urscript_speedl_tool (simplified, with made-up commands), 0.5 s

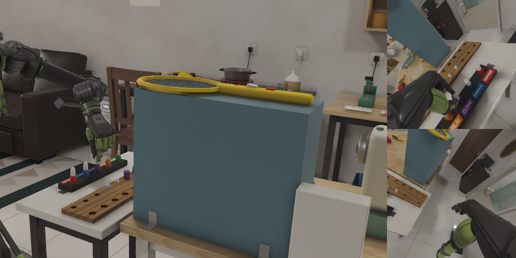R -496 250 1003, 0 100 0, 81 0 -59, 96, tips 15 -12 123, 21 106 124, 4 106 125, -13 107 122, -28 104 102. L -293 466 1280, 0 100 -1, -65 1 76, 2, tips 15 -34 124, 16 -59 126, 7 -45 65, -10 -43 57, -22 -41 52. Base. Camera 538, 1 27 96, 100 -4 0

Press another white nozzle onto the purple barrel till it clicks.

right: speedl(in_tool([0.000, 0.000, 0.000, 0.00, 0.00, 0.00]), a=5)
right: rq_move(0)
right: set_thumb([0.000, 0.000, 0.000])
right: set_index([0.000, 0.000, 0.000])
right: set_middle([0.000, 0.000, 0.000])
right: set_ring([0.000, 0.000, 0.000])
right: set_little([0.000, 0.000, 0.000])
left: speedl(in_tool([0.000, 0.000, 0.011, 0.00, 0.00, 0.00]), a=5)
left: rq_move(254)
left: set_thumb([0.005, -0.035, -0.016])
left: set_index([0.006, 0.033, -0.017])
left: set_middle([0.000, 0.000, 0.000])
left: set_ring([0.000, 0.002, 0.002])
left: set_little([0.000, 0.000, 0.000])
set_base([0.000, 0.000, 0.000])
